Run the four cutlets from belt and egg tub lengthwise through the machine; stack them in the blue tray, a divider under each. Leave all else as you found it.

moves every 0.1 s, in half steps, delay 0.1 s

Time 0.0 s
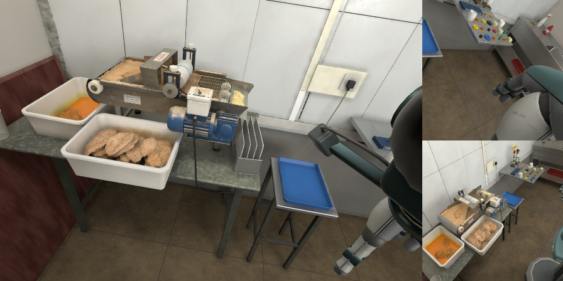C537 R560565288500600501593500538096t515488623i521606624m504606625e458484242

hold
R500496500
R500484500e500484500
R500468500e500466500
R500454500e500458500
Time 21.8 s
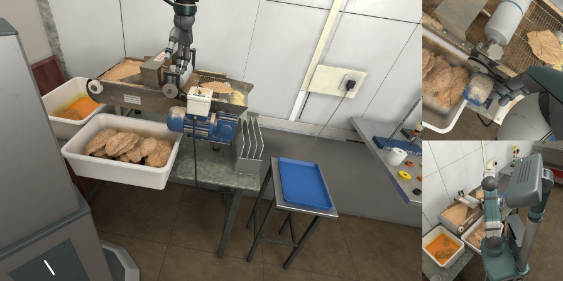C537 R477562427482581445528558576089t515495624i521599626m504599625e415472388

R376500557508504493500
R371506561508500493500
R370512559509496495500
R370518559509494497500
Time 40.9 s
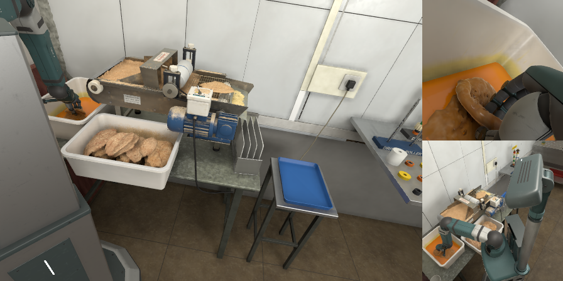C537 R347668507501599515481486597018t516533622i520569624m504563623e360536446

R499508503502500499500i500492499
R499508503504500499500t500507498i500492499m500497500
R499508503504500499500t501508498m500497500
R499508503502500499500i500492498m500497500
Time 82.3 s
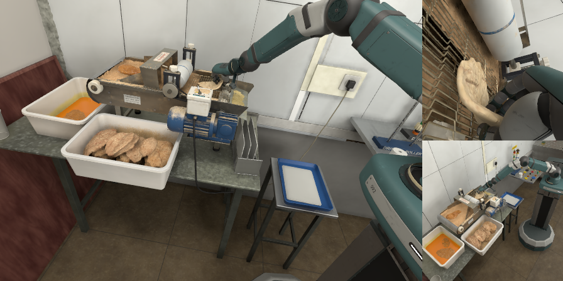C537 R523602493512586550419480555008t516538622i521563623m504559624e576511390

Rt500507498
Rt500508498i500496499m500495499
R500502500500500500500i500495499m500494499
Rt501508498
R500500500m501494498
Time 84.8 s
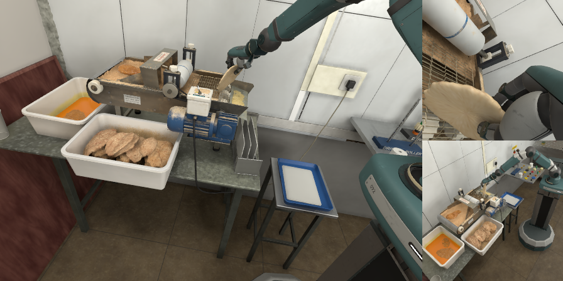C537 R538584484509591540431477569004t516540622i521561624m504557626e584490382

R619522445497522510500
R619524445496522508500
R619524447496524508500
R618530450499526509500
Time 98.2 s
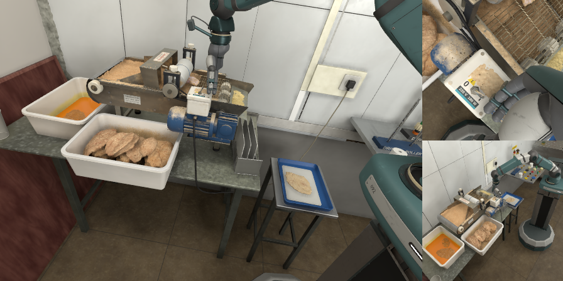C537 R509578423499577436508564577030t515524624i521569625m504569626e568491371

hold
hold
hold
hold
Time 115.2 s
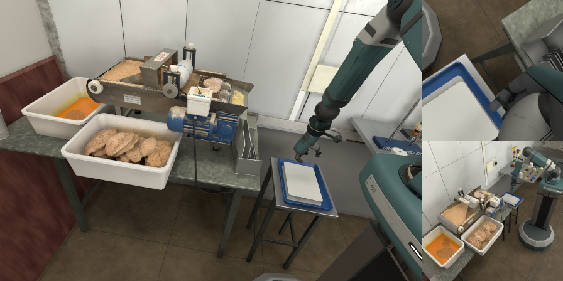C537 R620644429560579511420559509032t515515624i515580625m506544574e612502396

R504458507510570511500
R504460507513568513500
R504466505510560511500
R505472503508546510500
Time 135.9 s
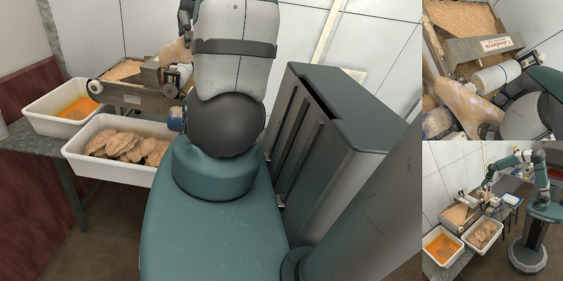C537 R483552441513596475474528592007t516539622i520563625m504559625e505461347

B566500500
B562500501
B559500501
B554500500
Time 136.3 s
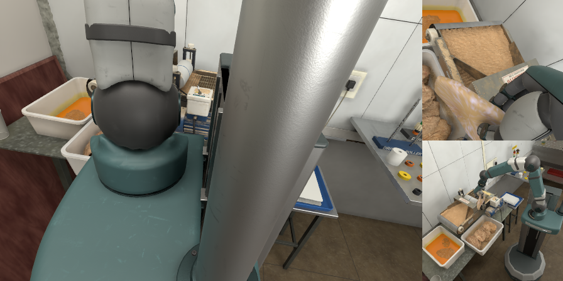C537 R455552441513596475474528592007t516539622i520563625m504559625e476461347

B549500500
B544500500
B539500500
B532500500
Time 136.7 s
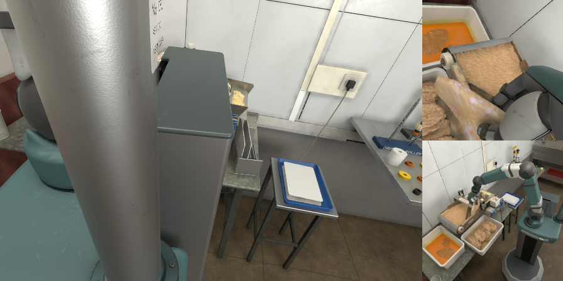C537 R434552441513596475474528592007t516539622i520563625m504559625e454461347

B526500500
B520500500
B513500500
B506500500
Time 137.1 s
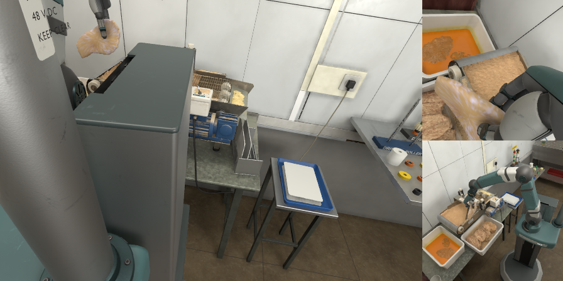C537 R423552441513596475474528592007t516539622i520563625m504559625e442461347

B504500497
B509500488
B517500476
R494500500 B525499464
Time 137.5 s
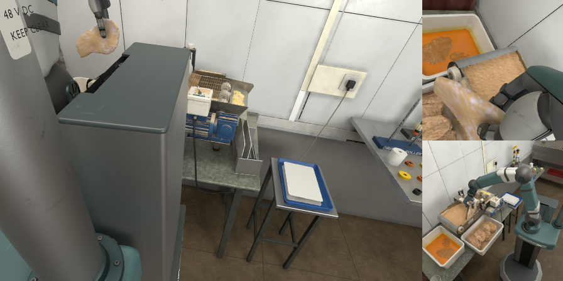C537 R423551442512596475476528593007t516539622i520563625m504559625e439461348

R496500501 B533499454
B540498446
B546498438
R498500501 B550497432
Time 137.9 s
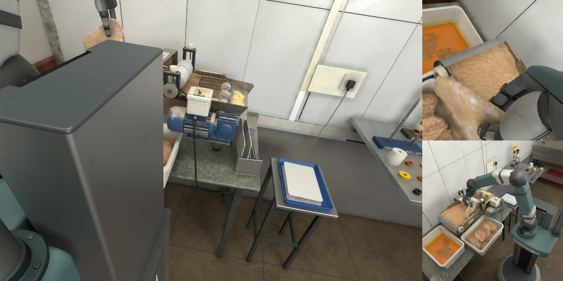C537 R426552447508596473490528596007t516539622i520563625m504559625e429461351

R500500500500500500500 B554496427
B556496424
B557496424
B558496422
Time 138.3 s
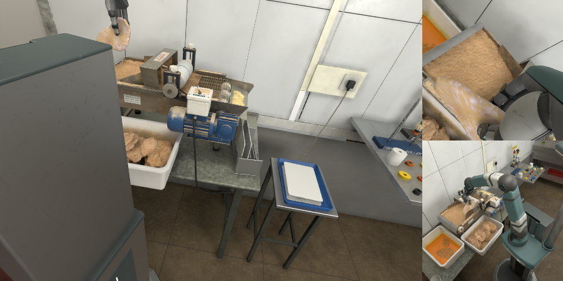C537 R431552454502596472511528595007t516539622i520563625m504559625e413461360

B557496424
B554496428
B549496433
B544497440
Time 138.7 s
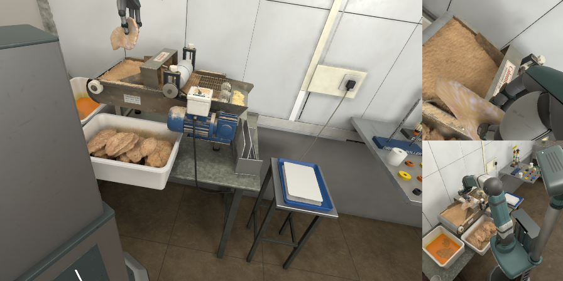C537 R438552460496596472533528590007t516539622i520563625m504560625e399461372

R502498499 B539498449
B533498457
B526498465
B518499477
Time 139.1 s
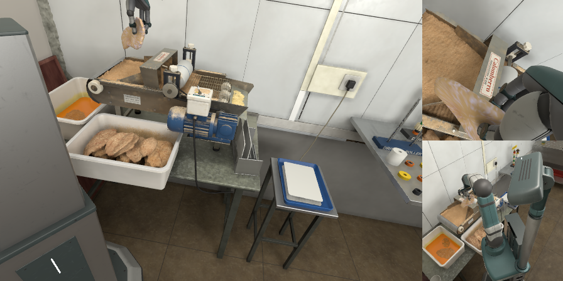C537 R443552463491596473546528584007t516539622i520563625m504559625e391461383

R502498499 B509499490
R499498498
hold
hold
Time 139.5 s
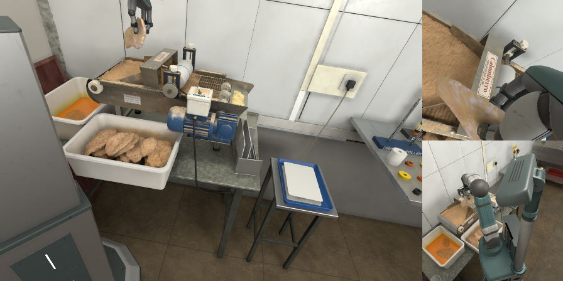C537 R444551464491596473548528583007t516539622i520563625m504559625e388461386

R499500503
hold
hold
hold
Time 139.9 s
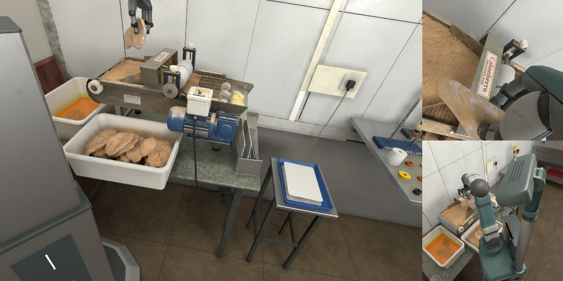C537 R444552464491596474549528583007t516539622i520563625m504560625e389461386

hold
R494502508499496498500
R489504518499490498500
R480508534501480496500
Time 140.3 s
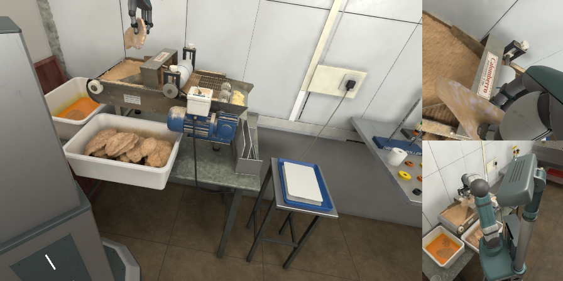C537 R443552465492596473547527584007t516539622i520563625m504559625e389461387

R469512553499470492500
R455516574499460490500
R444520591500452487500
R437524601501446485500
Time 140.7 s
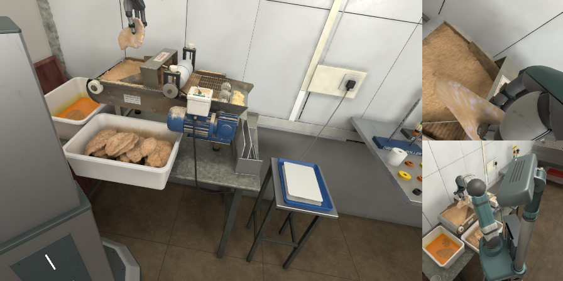C537 R437555478504596472526526593007t516539622i520563625m504559625e389463393

R433528607501444485500
R434536605501446483500
R438546599502446482500
R453560579502452482500
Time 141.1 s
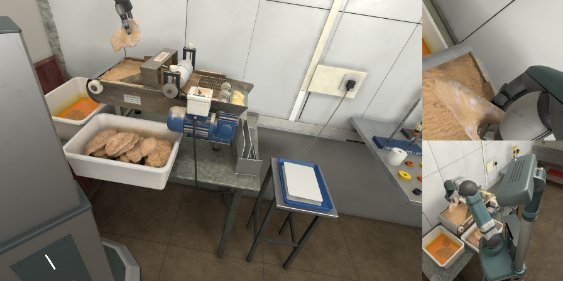C537 R425562500527594478490525596007t516539622i520563625m504559625e389469406

R467572558503460484500
R482582535503468484500
R492586520504472486500
R498582507502478489500
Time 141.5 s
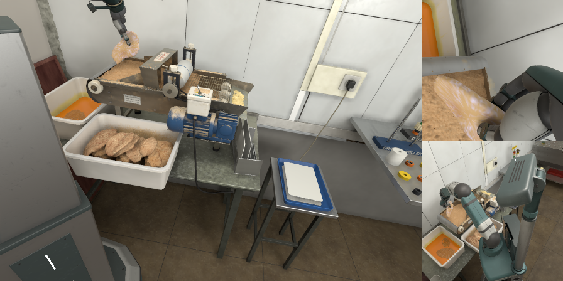C537 R420578512543590489466527590007t516539622i520563625m504559625e389477418

R502572499503484490500
R505558490502492493500
R509546482i500494498
R509538478
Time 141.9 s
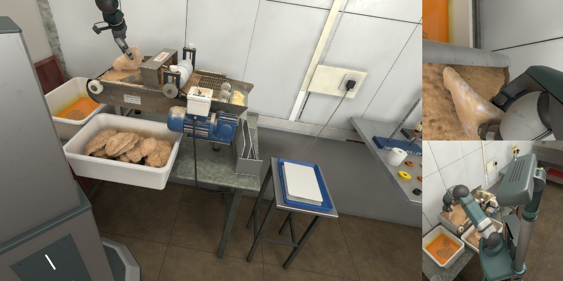C537 R421593511549587495459528587007t515539622i520562624m504560625e390482424

R511532477499500498500
R510528480
R509524484
R506516494
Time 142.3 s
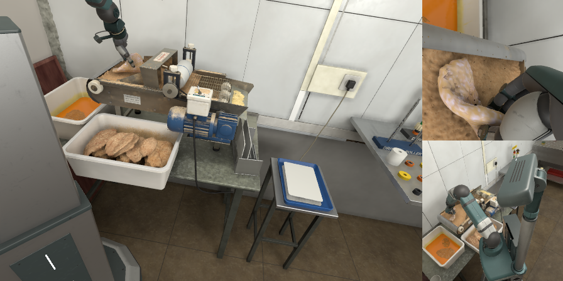C537 R423599507550586495459529587007t514537623i520560623m504559625e392484425

hold
hold
hold
R501504508501504502500
R501504515500508506500
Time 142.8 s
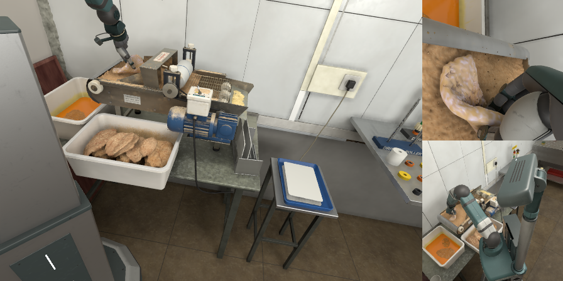C537 R424600506550586495460529587007t514537623i520559623m504558624e392484425

R502504518500510506500
R502506518502510506500
R500506513i500498500
hold
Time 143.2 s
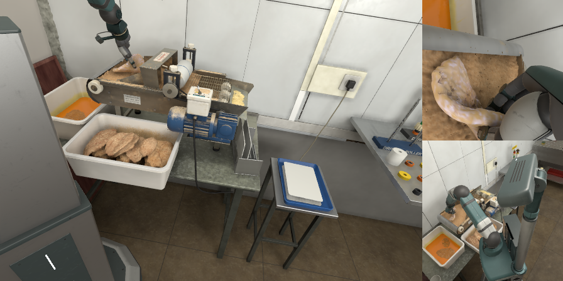C537 R424600509546588492465527590007t513537623i520558623m504558624e393485426

hold
Rm500496499
R501508502
R501506497t503504499i500502501m500501500
R504504492t502492501i500510501m500509500
R505504490498500501500t502484502i501515502m500514500
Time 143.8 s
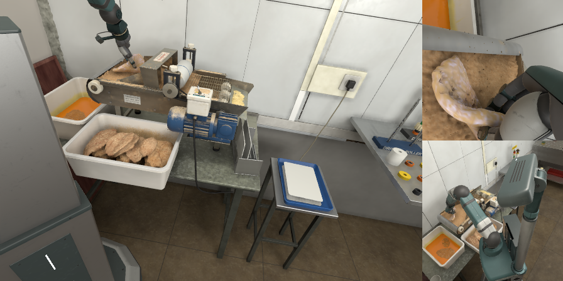C537 R424600508546588492465526590009t513535623i521560624m504560625e393485426

R506502487t502484501i501514501m500513500
R508496485497500499500t501488500i501511501
R506492481i500510501
R506486481496502501500t500499500
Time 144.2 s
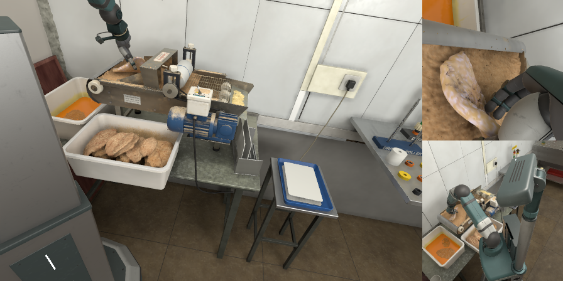C537 R425599505547588491465528589040t515518624i521573625m504573625e393484425

R507480483494502502500i500505500
R504472482492502503500t500502500i500501500
R502464482491502503500t500502500i500497500
R501458485489502504500t500502500i500495500
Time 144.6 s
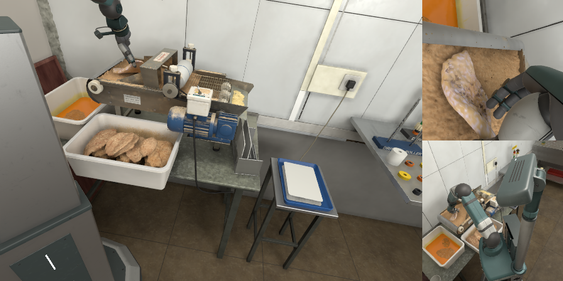C537 R426594501545588487465531588043t515518624i521579626m504574625e393481422

R500452487489504506500
R499438485488508508500
R501424478487514511500
R507420464489526512500
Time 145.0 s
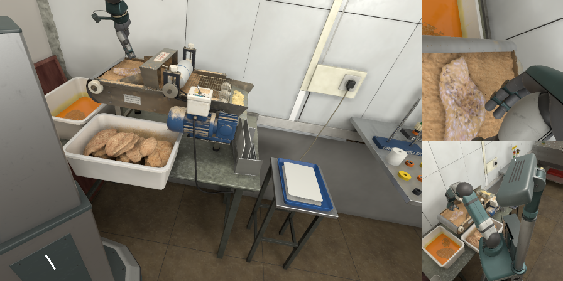C537 R426582498540589477468537587040t516520624i521574626m504574625e392477417

R514424449496538512500
R521432432500548513500
R525438424504556513500
R527444423506558513500
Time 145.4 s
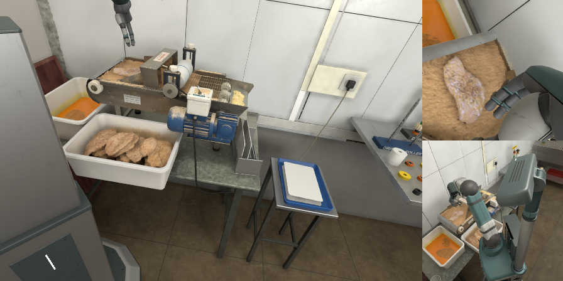C537 R428567485522591466492537593040t516520624i521574626m504574625e390469406

R526448426506554513500
R521456438505546509500
R517466452504536507500
R513478468502524506500
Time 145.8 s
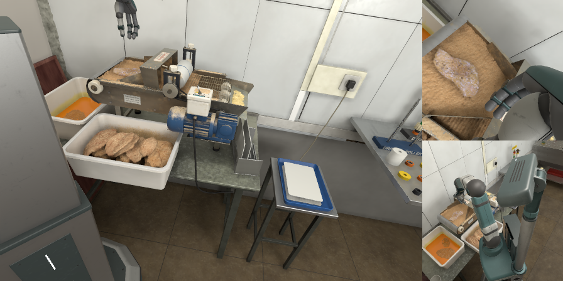C537 R432556471502594467524532592040t516520624i521574626m504574625e388462392

R508488480499514504500
R506494492501506502500
R503498497500502500500
hold
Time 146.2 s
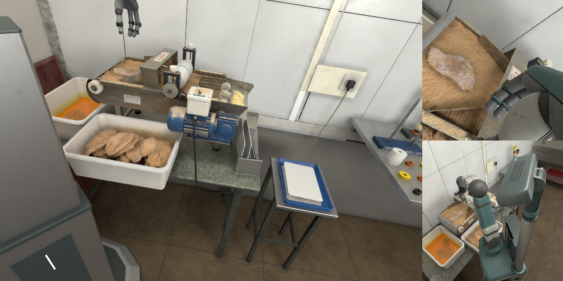C537 R433554467497594467532532589040t516520624i521574626m504574625e386461388

R502500499
hold
hold
R510502492500502500500t500504500i500495500m500496500
R521502480498506501500
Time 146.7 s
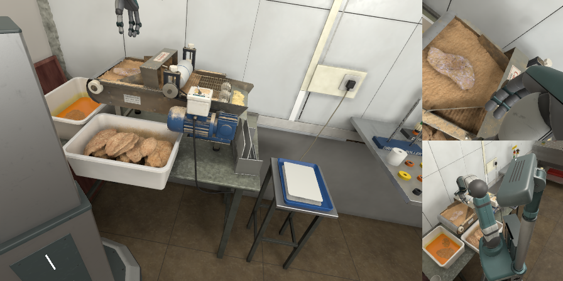C537 R433554467496594467532532589040t516520624i521574626m504574625e386461388

R540504463496512501500t500501500i500499500m501500500
R559506444497518503500t500505499i500497499m500499500
R582510424495526504500t499502500i500499500m500498500
R598512408493530504500t500504500i500496500m500498500
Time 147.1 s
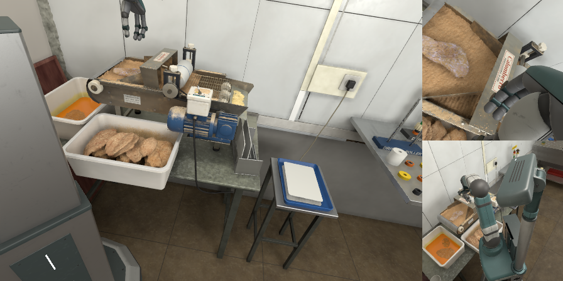C537 R441555459492594466540534585033t516523624i521571625m504572625e388461386

R610512400494532506500t500508499i500493499m500497500
R613514396494534506500t500499500i500501500m500500501
R611518397494532506500i500503500
R607526398494528506500m500501500
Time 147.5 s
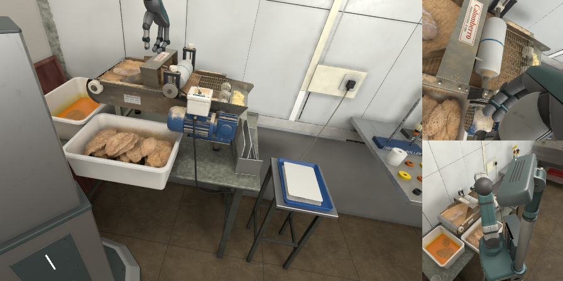C537 R462557439480591465557540571023t516529624i521565625m504569625e396462384

R593530412495520504500
R573530429497514503500
R549522452497508503500
R531514468498504501500
